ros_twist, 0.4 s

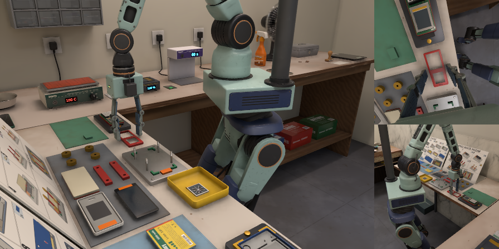R 385 67 30, 1 0 -100, -92 -38 -1, 60. Base. Camera 374 976 414, -18 -91 -38, -98 20 0

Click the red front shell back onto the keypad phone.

twist: {linear: {x: 0.001, y: -0.001, z: -0.012}, angular: {x: 0.00, y: 0.00, z: 0.00}}
gripper: {position: 0.060}
cmd_vel: {linear: {x: 0.000, y: 0.000}, angular: {z: 0.000}}
